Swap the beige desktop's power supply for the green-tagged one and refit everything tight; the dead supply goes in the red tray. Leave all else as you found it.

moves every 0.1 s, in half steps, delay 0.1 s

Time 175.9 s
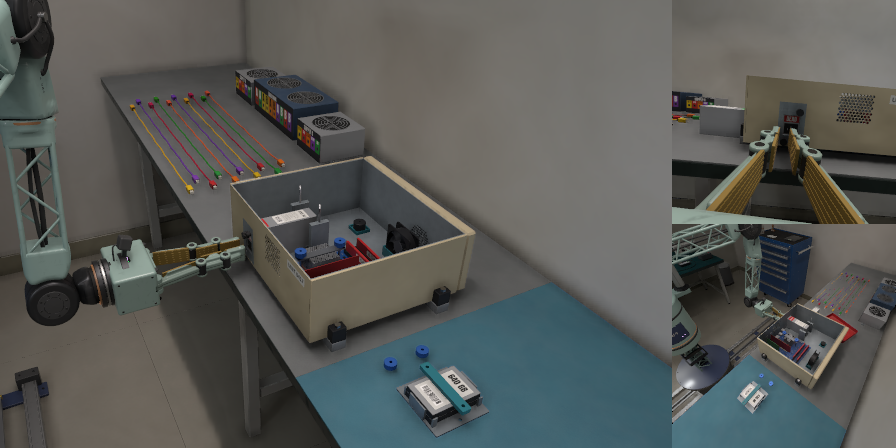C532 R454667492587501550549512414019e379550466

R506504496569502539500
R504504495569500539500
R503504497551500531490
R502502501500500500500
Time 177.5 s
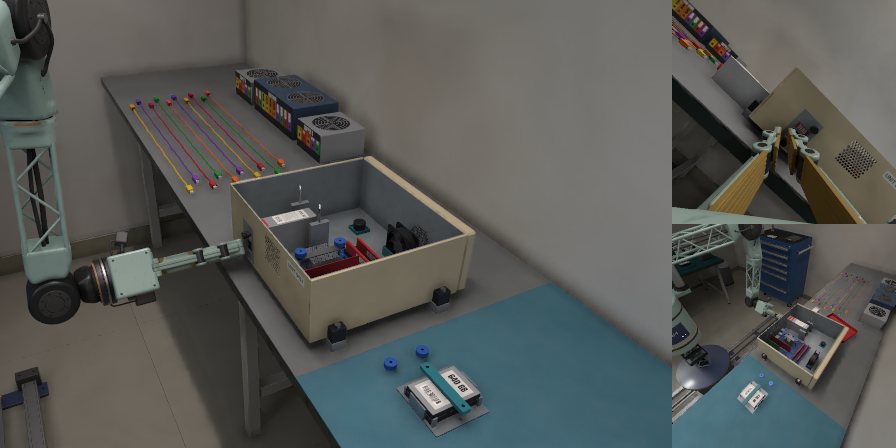C532 R453668494587500549537434435013e378550466

hold
hold
R494500494528500516510
R496498492556500533506
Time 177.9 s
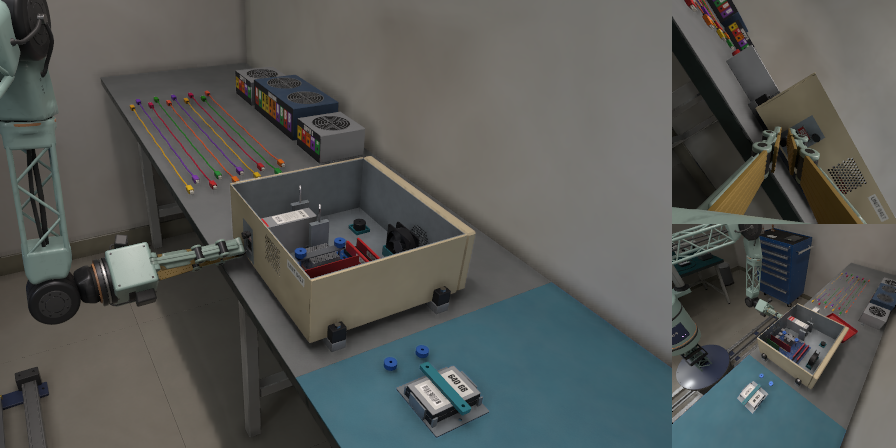C532 R453668495587500549531422446013e378550466

R497496490568500541500
R499498491570502542500
R502498494568502541500
R506498496569502539500
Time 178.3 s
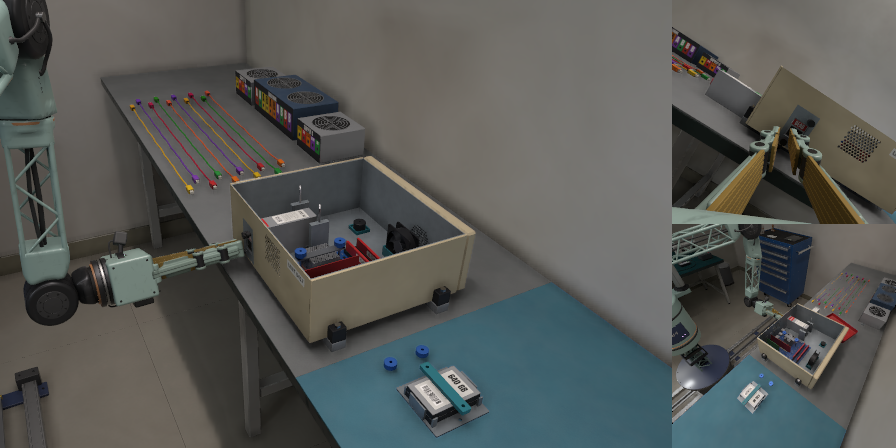C532 R453667493587501550547465419019e378550466

R506498494569502539500
R506502494569500539500
R506502494569500539500
R506504496569500539500
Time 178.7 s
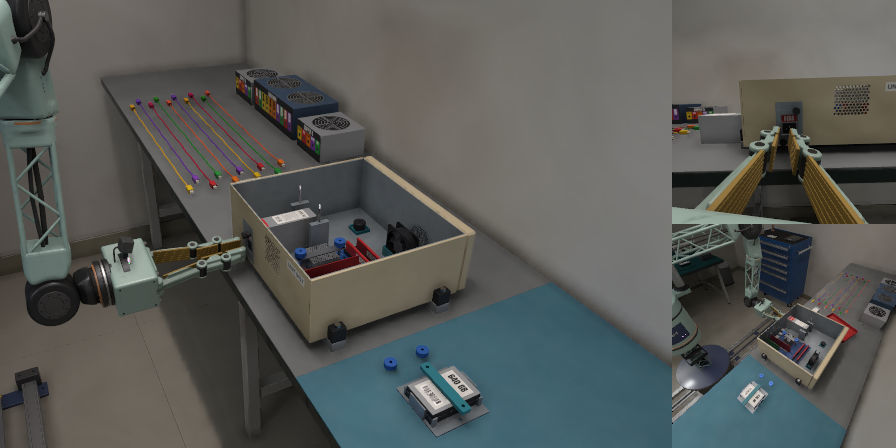C532 R454667492587501549548524416019e379550466

R503504497569502539500
R503504497558502533490
R500500500511500506500
R499498502459500477500
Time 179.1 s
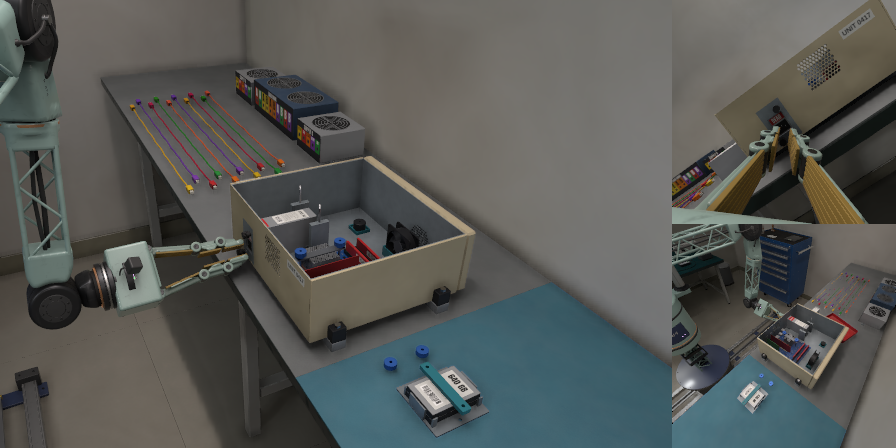C532 R455668491587500549534573440019e380551467

R499496504435500462500
R498498506431500461500
R496498505431500461500
R496500505429500460494
